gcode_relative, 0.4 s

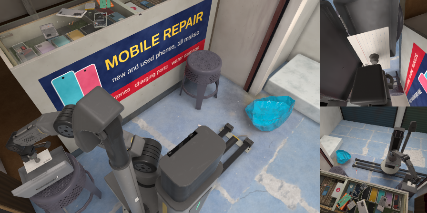R 493 385 600, 0 -1 -100, 100 -8 0, 0. Base. Camera -295 225 1638, 48 -41 -78, -66 -75 -1

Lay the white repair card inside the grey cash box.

G91 G1 X0.6 Y3.1 Z-47.0
